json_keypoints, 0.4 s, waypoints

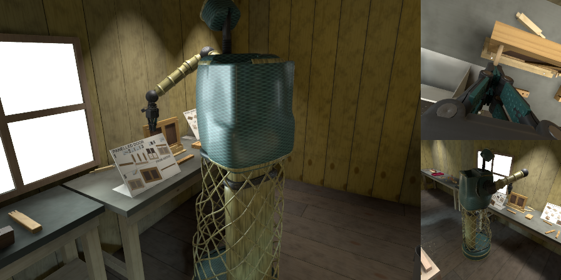R 707 164 287, 12 4 -99, 38 -93 0, 0. Base. Camera -1017 829 738, 79 -53 -29, -57 -82 -4
{"arm": {"points": [692.8, 159.0, 405.5, 703.4, 173.6, 286.5, 711.0, 155.1, 286.6]}, "base": [0.0, 0.0, 0.000]}

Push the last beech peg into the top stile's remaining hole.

{"arm": {"points": [705.0, 161.7, 400.6, 717.5, 176.8, 281.8, 725.0, 158.3, 281.9]}, "base": [0.2, 0.0, 0.000]}
